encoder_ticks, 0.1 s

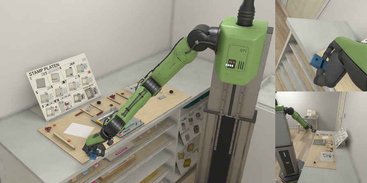R joints 0 38 75 -71 80, 390 -545 54, -5 -2 -100, 18 -98 1, 13, tips 18 27 106, 17 66 108, 7 45 63, -10 43 56. Torso joints 855. Base. Camera 1403 86 1067, -81 -33 -49, -39 92 2
2051,2476,2898,1238,2956,13,18,27,106,17,66,108,7,45,63,-10,43,56,855,0,0,2048

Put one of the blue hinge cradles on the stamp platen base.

2056,2474,2892,1240,2952,0,17,31,104,19,59,105,7,45,63,-10,43,56,855,-49,0,2049
